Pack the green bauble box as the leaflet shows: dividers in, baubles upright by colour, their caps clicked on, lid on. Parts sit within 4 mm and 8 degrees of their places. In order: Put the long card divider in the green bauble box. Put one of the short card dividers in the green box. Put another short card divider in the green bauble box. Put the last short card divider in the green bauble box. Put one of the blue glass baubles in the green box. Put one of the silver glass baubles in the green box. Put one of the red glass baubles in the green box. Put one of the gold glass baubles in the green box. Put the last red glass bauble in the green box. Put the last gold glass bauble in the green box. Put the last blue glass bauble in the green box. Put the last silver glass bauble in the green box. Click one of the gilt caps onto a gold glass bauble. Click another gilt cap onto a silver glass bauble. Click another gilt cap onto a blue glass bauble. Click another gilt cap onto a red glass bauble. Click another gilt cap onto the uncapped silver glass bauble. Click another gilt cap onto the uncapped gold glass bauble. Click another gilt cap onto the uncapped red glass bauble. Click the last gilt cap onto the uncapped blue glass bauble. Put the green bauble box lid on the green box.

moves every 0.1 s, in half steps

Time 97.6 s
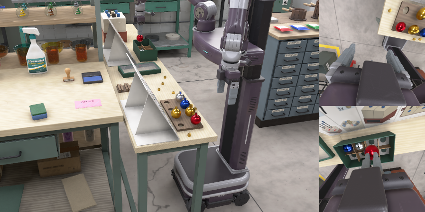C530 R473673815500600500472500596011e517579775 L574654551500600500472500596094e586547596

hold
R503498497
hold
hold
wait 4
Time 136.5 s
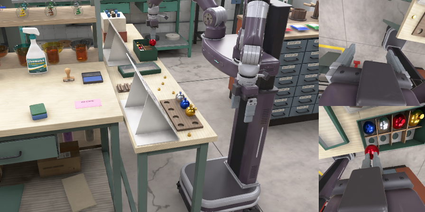C530 R496673791500600500472500596011e534576747 L583654518500600500472500596094e595546563

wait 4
R502498499
hold
R503498497
hold
R502498499
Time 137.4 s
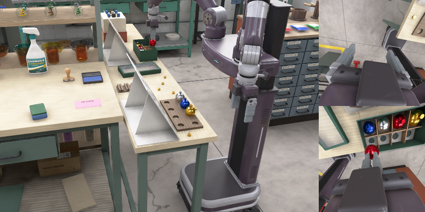C530 R496673791500600501472499596011e534576747 L583654518500600500472500596094e595546563

hold
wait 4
R497518503
R494540502
R496562501
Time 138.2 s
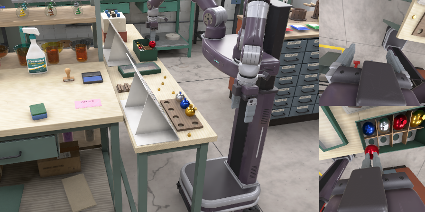C530 R495677791500600501472500596011e532579748 L583654518500600500472500596094e595546563

R498570501
R500570500
R503560500
R503542500
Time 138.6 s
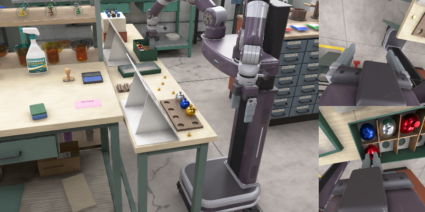C530 R495692791500600500472500596011e530590751 L583654518500600500472500596094e595546563

R502522499
R502508499
hold
hold
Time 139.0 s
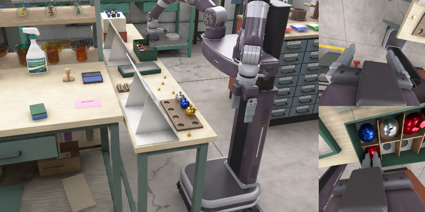C530 R495695791500600501472499596011e530592751 L583654518500600500472500596094e595546563

hold
R500500500500500500511
hold
hold
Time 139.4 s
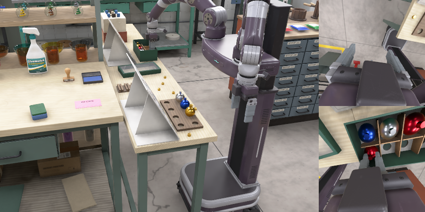C530 R495695791500600501472499596022e530592751 L583654518500600500472500596094e595546563

hold
hold
hold
R503466500
R505436493500500500508
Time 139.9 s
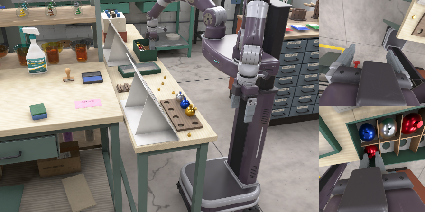C530 R495691791500600501472499596022e530590751 L583654518500600500472500596094e595546563

R510428468
R518438438
R524462411
R530486396
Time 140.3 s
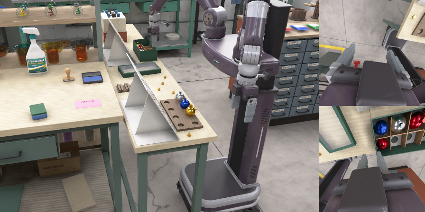C530 R499680777500600501472499596030e533574743 L583654518500600500472500596094e595546563

R533498391
R532502389
R532504389
R532504389
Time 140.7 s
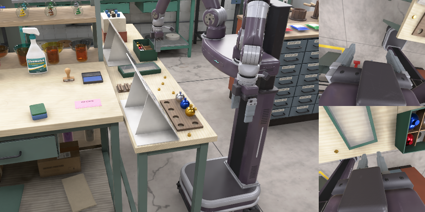C530 R505681753500600502472498596030e534565731 L583654518500600500472500596094e595546563

R533504388
R532506389
R532506389
R532504389
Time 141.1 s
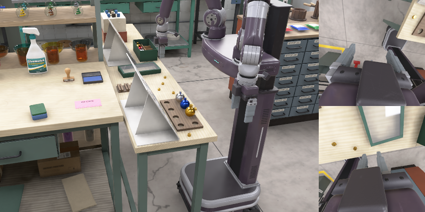C530 R511682730500600502472498596030e534560719 L583654518500600500472500596094e595546563

R533504388
R532506389
R533506388
R533506388
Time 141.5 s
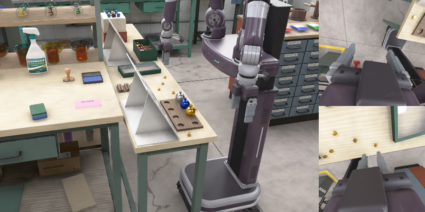C530 R517683706500600502472498596030e535558704 L583654518500600500472500596094e595546563

R532506389
R532506389
R533506388494500500500
R535506387
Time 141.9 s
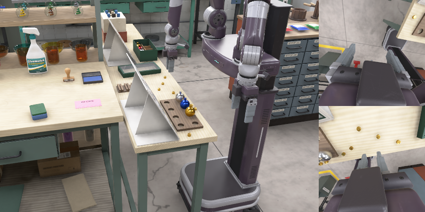C530 R523684682500600502472498596030e538559687 L583654518500600500472500596094e595546563

R536508388
R535506387e529510420 Le500498500
R535504387
R533504388
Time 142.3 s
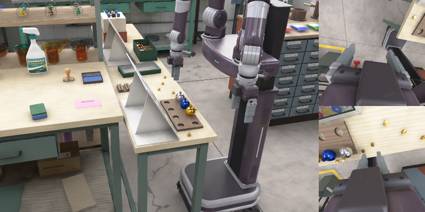C530 R529686659500600502472498596030e543560670 L583654518500600500472500596094e595546563

R533506388
R535506389
R535504389
R535504389
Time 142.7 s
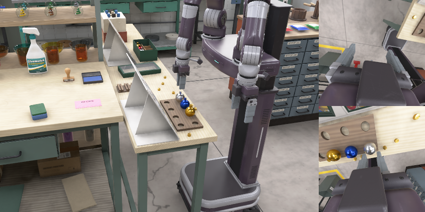C530 R536687635499600502472498596030e550563656 L583654518500600500472500596094e595546563

R533504388
R533504391
R532504392
R531502395
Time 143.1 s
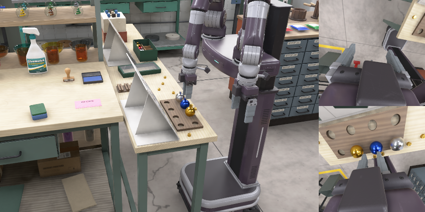C530 R542688611499600502472498596030e556569643 L583654518500600500472500596094e595546563

R527502411
R521502432
R513500457
R508500475
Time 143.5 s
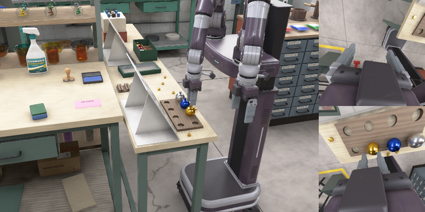C530 R545689598500600502472498596030e559574636 L583654518500600500472500596094e595546563

hold
hold
R501498502499500498500
hold
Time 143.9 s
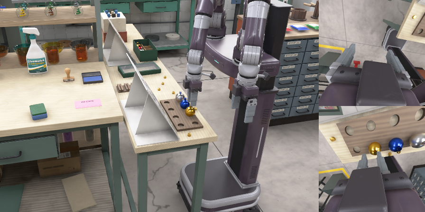C530 R545689597500600501472499596030e559575636 L583654518500600500472500596094e595546563

hold
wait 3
R501500504
hold
R501498504
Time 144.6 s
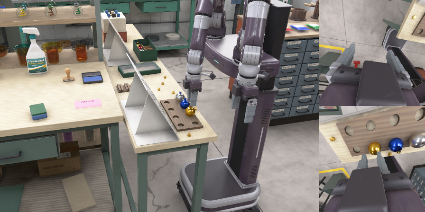C530 R545689598500600501472499596030e559575636 L583654518500600500472500596094e595546563

hold
hold
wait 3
R498510510
R494520518
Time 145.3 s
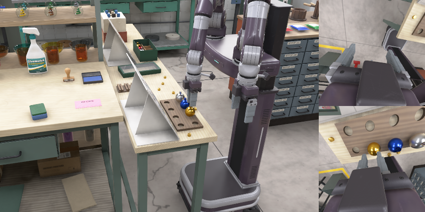C530 R545690599500600501472499596030e559575636 L583654518500600500472500596094e595546563

R496524517
R498520510
R501514504
R501508502
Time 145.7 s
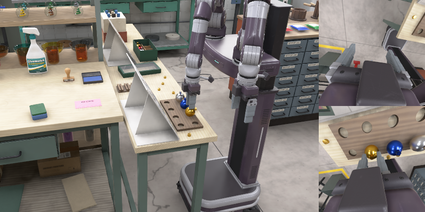C530 R545694600500600501472499596030e558578635 L583654518500600500472500596094e595546563

hold
hold
R500498503500500500480
hold
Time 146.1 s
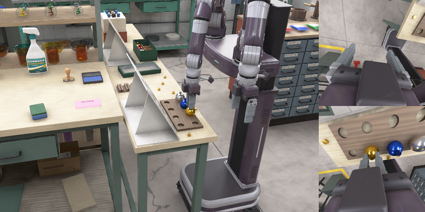C530 R544695600500600501472499596011e558578635 L583654518500600500472500596094e595546563

hold
hold
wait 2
R503478503
R503454503
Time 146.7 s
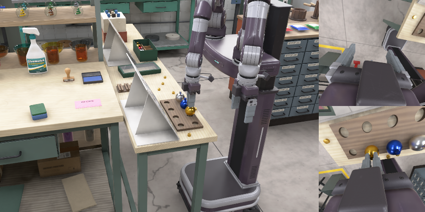C530 R545692600500600501472499596011e558577636 L583654518500600500472500596094e595546563

R501430502
R500418503
R500426503
R501444502
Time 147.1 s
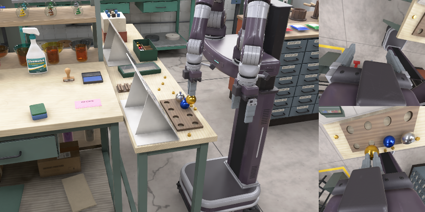C530 R545677600500600500472500596011e560566641 L583654518500600500472500596094e595546563

R501464502
R500478500
hold
hold
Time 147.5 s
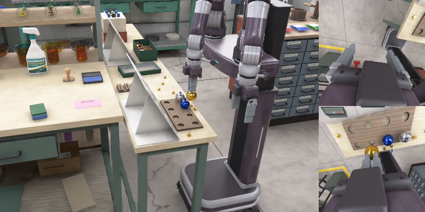C530 R544673600500600501472499596011e561563643 L583654518500600500472500596094e595546563

hold
B500495500
B500483500
B500468499
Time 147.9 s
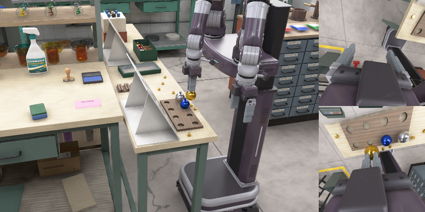C530 R544673603500600502472499596011e560563646 L582655521500600500472500596094e594546566

R498496513 B499458499
B499456499
B500462499
B500476499
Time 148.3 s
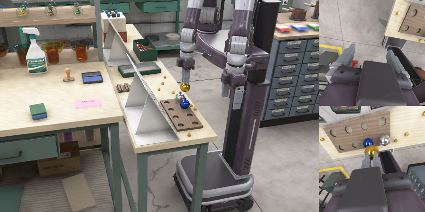C530 R538672623501600500473500596011e555563663 L576653541500600499472501596094e589546583

hold
hold
hold
hold
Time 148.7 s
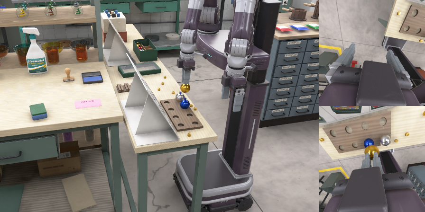C530 R539673621500600501473499596011e555563665 L577655538500600500472500596094e589546585

hold
hold
hold
hold
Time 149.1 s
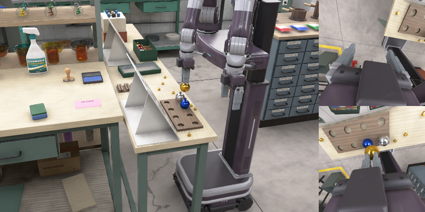C530 R538673623500600501473499596011e554563665 L576654540500600500472500596094e589546585

hold
hold
R498476513
R495458525
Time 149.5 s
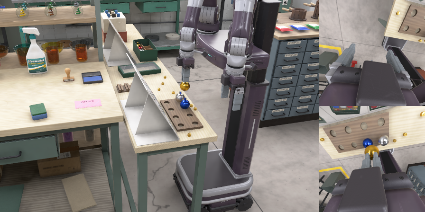C530 R538670623500600501473499596011e555562666 L576654540500600500472500596094e589546585

R487464556
R479482586
R472496603
R470502610
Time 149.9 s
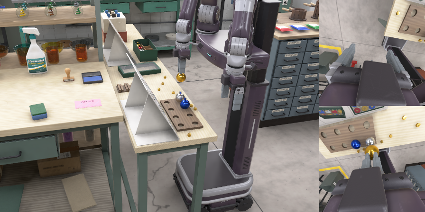C530 R533667641501600500473500596011e553554677 L577654540500600500472500596094e589546585

R470502610
R471502608
R472504610
R471504611
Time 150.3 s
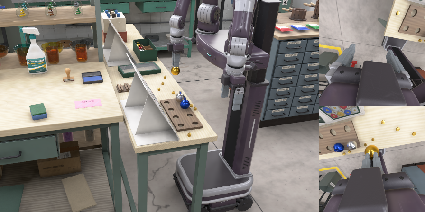C530 R527667665501600500473501596011e551550689 L577654540500600500472500596094e589546585

R469504612
R470504610
R471504611
R471504611e478492545 Le500502500
